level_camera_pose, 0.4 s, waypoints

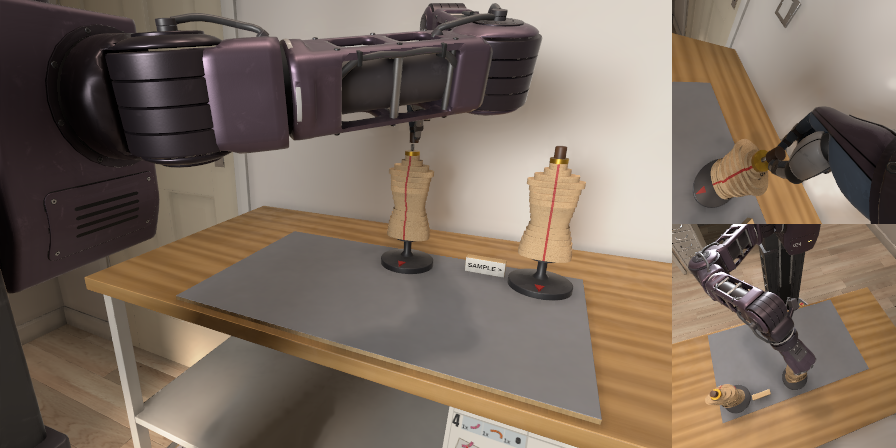R 154 80 813, 0 100 0, -6 0 100, 6, tips 13 26 104, 13 52 106, 6 37 55, -9 35 49, -18 34 45. Base. Camera 360, 0 31 95, 100 1 0
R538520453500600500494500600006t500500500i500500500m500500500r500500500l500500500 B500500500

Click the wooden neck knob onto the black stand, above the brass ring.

R538523453500600500494500600005t501500500i500501500
